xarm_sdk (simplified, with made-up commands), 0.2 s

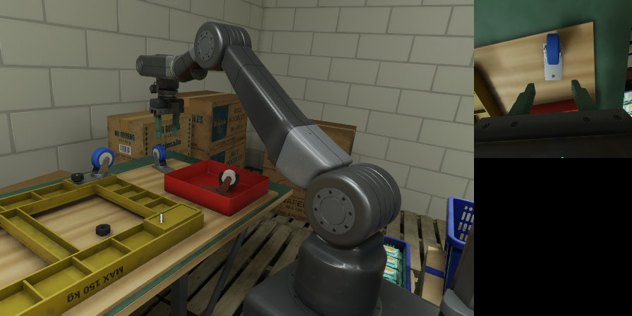R 780 -107 148, -1 0 -100, 9 -100 0, 60. Base. Camera -125 479 413, 66 -69 -30, -70 -71 8
arm.set_servo_cartesian([779.6, -106.5, 147.8, 180.0, 0.5, 5.0])
arm.set_gripper_position(462)
base.move(0.0, 0.0, 0.0)

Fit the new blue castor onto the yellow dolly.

arm.set_servo_cartesian([801.6, -108.4, 127.4, 180.0, 0.1, 1.5])
base.move(-0.1, 0.1, 0.0)
